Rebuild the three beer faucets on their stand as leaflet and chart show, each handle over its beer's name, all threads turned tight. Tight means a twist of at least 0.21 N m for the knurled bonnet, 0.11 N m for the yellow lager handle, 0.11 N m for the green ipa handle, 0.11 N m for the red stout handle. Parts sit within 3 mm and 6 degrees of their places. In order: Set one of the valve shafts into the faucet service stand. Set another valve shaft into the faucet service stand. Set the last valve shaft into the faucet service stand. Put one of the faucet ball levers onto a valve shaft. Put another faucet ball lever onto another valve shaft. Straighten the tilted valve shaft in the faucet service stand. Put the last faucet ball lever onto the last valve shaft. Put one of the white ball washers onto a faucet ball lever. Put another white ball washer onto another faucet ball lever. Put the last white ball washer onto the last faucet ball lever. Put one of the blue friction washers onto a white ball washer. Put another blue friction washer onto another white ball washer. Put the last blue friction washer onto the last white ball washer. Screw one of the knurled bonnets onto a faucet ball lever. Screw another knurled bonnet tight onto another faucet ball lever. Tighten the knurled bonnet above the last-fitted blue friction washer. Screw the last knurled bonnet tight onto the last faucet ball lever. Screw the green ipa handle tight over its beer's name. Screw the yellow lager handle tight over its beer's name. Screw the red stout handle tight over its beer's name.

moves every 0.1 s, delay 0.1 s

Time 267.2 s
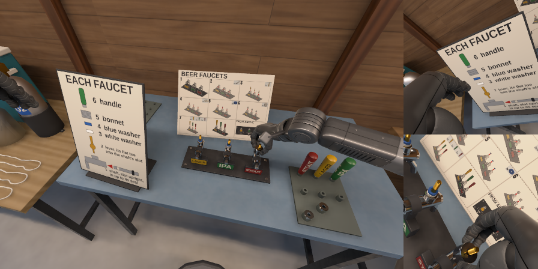C546 R552624351500600499473501596021t516530624i524566625m506566625r490542556l478542551e624571283 L419550303500600500517500401096t515512623i521394624m504394625r487393622l472396602e368552254 E491545

R501499502500558499500t502519494i499490498
R501499502500541499500
Rt502518495i498493498m500493498
Rt502515496i498495498m500494498
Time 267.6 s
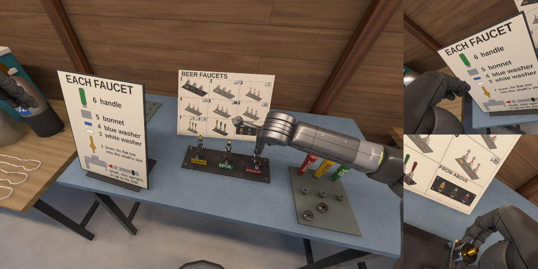C546 R552624351499600499543501590020t515529624i524565625m506564625r490543556l478542551e613580294 L419551303500600500517500401096t515512623i521394624m504394625r487393622l472396602e368552254 E491545

Rt502512497i499496499m500496499
R502499501500500500500t501510497i499497499m500497499
Rt501509498i499498500
Rt501509498m500498499
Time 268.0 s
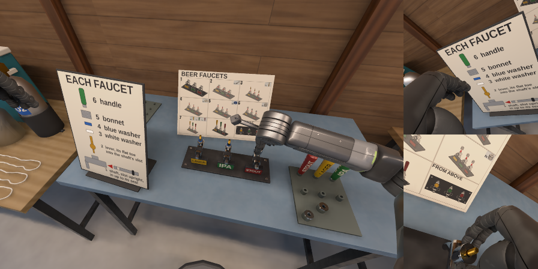C546 R552624352500600500546500589022t516528624i524565625m507565625r490543556l478542551e612581295 L419550303500600500517500401096t515512623i521394624m504394625r487393622l472396602e368552254 E491545

R502499501500498500500t501505499i500499500m500499500
R502499501500495500500t500501500i501500500m500499500
R501499501500483500500t500499500i500501500m500501500
R501500500499463500500i500502500m500502500
R501500499499448500500t499499500i500503500m500503500
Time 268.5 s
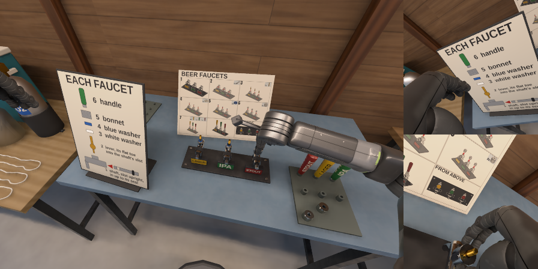C546 R552624352500600500538500593025t516526625i524566625m507565625r490543556l478542551e614580293 L419551303500600500517500401096t515512623i521394624m504394625r487393622l472396602e368552254 E491545

R502500499499443500500t499499500m500503500e528471471
R501499499500445501500i500501500
R500498500500450501500r500500503l501498502
R500499500500454501500m500501500r500499504l501498503
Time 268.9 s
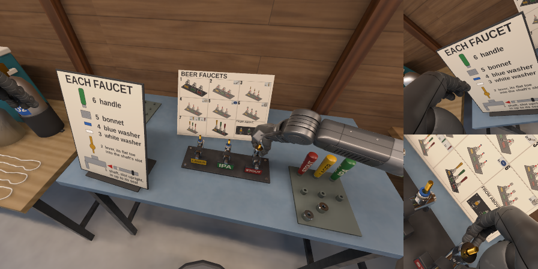C546 R552624352501600499468502595029t515524625i524569625m507568625r490543556l478542551e623571283 L419550303500600500517500401096t515512623i521394624m504394625r487393622l472396602e367552254 E491545

R500499501500457501500r500500503
R500498501500457502500r500500502
R499498500500457502500r500500502l500500502
R500498500500454502500
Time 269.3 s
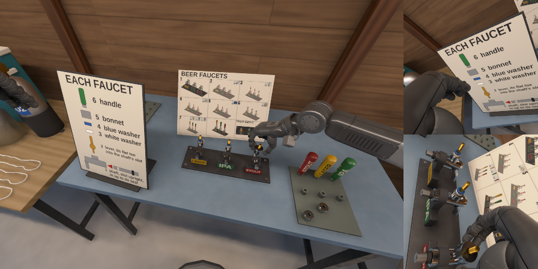C546 R552624352502600499420502560030t515524625i524569626m507569625r490542560l479540554e624569282 L419550303500600500517500401096t515512623i521394624m504394625r487393622l472396602e368552254 E491545

R500499500500448501500r500499501
R500499500500443500500e473510534
R499499500500441500500
R499498500500450500500t500505500i500495500r500499504l500499504
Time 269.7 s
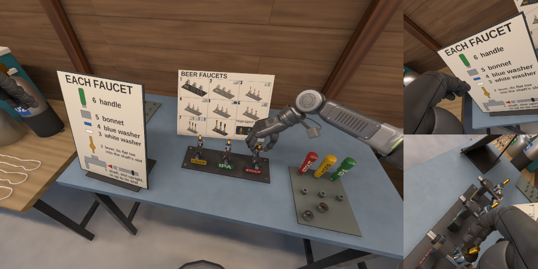C546 R552624352501600500400501495030t515524625i524569626m507570625r490541562l479540556e617573292 L419550303500600500517500401096t515512623i521394624m504394625r487393622l472396602e368552254 E491545

R499498499500474500500t500511498i499495499m500496499l500499503
R501499499500504500500t502526492i498488497m499488496r499500500l501500500
R502500499500533499500t503532487i498485495m499484494r500500497l501501497
R501499499501551499500t502522492i499488496m500491497r500500497e532490466
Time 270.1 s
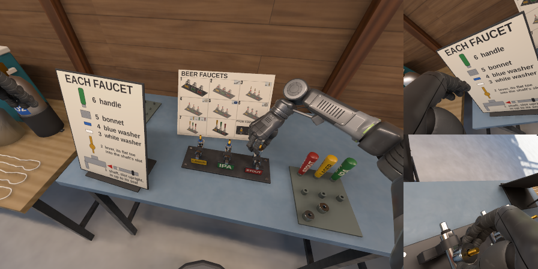C546 R552624351500600500410500457022t515529624i523566625m506566624r490540565l479539558e610574299 L419550303500600500517500401096t515512623i521394624m504394625r487393622l472396602e368552253 E491545

R501499499501557500500t502514495i499491497m500494498r500500497l501501498
R500499499501556500500t502515495r500500497l500500498
R500499500501551501500l500500498
R500499500501546500500t502516495m500493497r500501497l500500498
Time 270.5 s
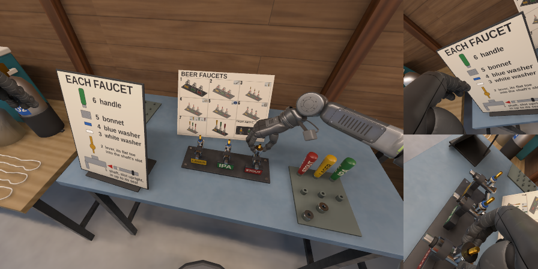C546 R552624352501600499404501527021t515530624i524566625m506566625r490540561l479540555e621571287 L419550303500600500517500401096t515512623i521394624m504394625r487393622l472396602e368552254 E491545

R500499500500543500500t502517494i498490497l500501498
R500499500500542500500t502518494m500492497r500501498l500501498
R500499500500542500500t502519493i498489497r500501498
R501499501501544500500t502521493m499491497l500501499
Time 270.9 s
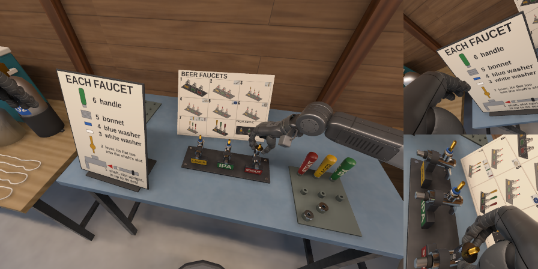C546 R552624351501600499436501577021t515530624i524566625m506566624r490541558l479541552e625568281 L419551303500600500517500401096t515512623i521394624m504394625r487393622l472396602e368552254 E491545

R501499501501550500500i498488497r499501499
R501499501501554500500r499501499
R501499502500558500500t501520493m500492497
R501499502500554500500t501514496i499492498m500495498
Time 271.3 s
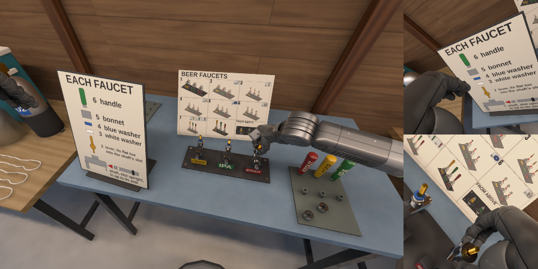C546 R552624351500600499496501600020t516530624i524566625m506565624r490542556l478542551e621573286 L419550303500600500517500401096t515512623i521394624m504394625r487393622l472396602e368552254 E491545

Rt500505499i500498500m500499500
R502499501500503499500t500501500i500501500m500501500
R502499501500472499500t501500500i500503500m500502500
R502500500500452500500t501500499i500504500m500503500
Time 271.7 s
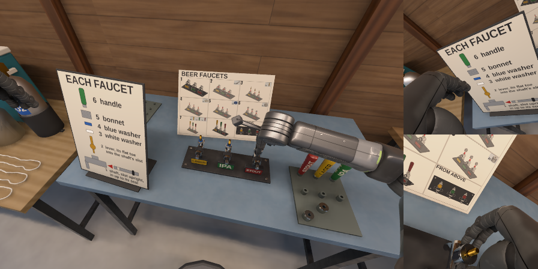C546 R552624352499600500540501592023t515527625i524565625m506565624r490543556l478542551e614579293 L419551303500600500517500401096t515512623i521394624m504394625r487393622l472396602e368552253 E491545

R502500499500444500500e529474469
R502499499499446500500t499501499i500501500m500501500
R500498500500450501500m500499500
R499498500500454501500e508486491
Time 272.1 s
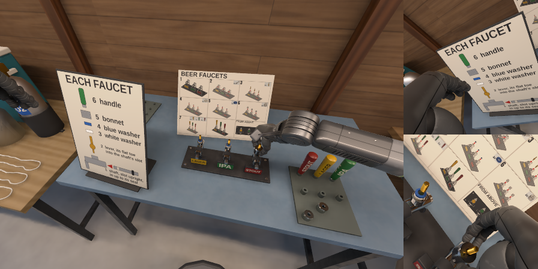C546 R552624352501600499474502597027t516527624i524569625m506568624r490543556l478542551e623571284 L419550303500600500517500401096t515512623i521394624m504394625r487393622l472396602e367552254 E491545

R499499500500456501500
R500499500500457501500
R500499500500457502500
R500498500500455502500
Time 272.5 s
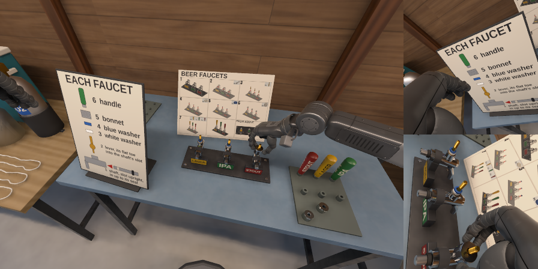C546 R552624351502600499423502564026t516527624i524569625m506567624r490543556l478542551e625567282 L419550303500600500517500401096t515512623i521394624m504394625r487393622l472396602e368552254 E491545

R499498500500450501500
R499498500500445501500i500499500
R499499499500442500500
R500499499500442500500t499500501i499498500m501501501r500498510l501497508e465507538
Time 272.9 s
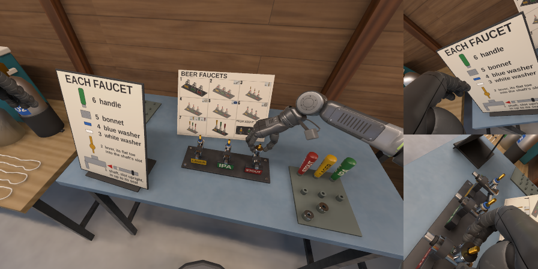C546 R552624352501600500400501504026t516527624i524569625m506568625r490543556l478542551e618571290 L419550303500600500517500401096t515512623i521394624m504394625r487393622l472396602e368552254 E491545

R500499499500463500500t499501500m501500500
R500499499500491500500t501514496i499492498m500493498r500499506l501499505
R501499499500523499500t503531488i498484495m499484494r500500498l500501499
R502499498500546499500t505541480i497477492m499480491l501500497
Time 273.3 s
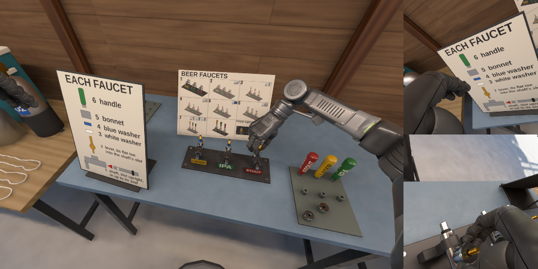C546 R552624351500600500411500454023t515528624i523567625m506567625r490540565l479539559e610573299 L419551303500600500517500401096t515512623i521394624m504394625r487393622l472396602e368552253 E491545

R502499498500556500500r500500497l501500497
R501499499501557500500t506537482i497479492r500500497e530486464
R500499499501553500500t506534485i498481493m500483493l500500498
R500499499501548500500t505528489i498484495m500486495r500501497l500500498
